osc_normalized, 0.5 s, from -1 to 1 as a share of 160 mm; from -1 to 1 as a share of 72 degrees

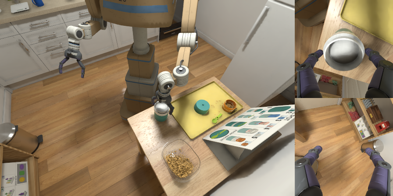R 380 -340 208, 61 -13 -78, 19 -93 31, 106, tips 0 -62 146, 0 61 147. L 441 236 101, 0 -1 -100, 37 93 -1, 102, tips 0 60 145, 0 -59 146. Base. Camera 871 262 805, -56 -15 -82, -23 97 -2

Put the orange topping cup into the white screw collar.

[0.000, 0.000, 0.000, 0.000, 0.000, 0.000, -0.68, 0.000, 0.000, 0.000, 0.000, 0.000, 0.000, 0.001, 0.010, 0.247, 0.000, 0.000, 0.000, -0.62, 0.000, 0.000, 0.000, 0.000, 0.000, 0.000, 0.000, 0.000, 0.000]
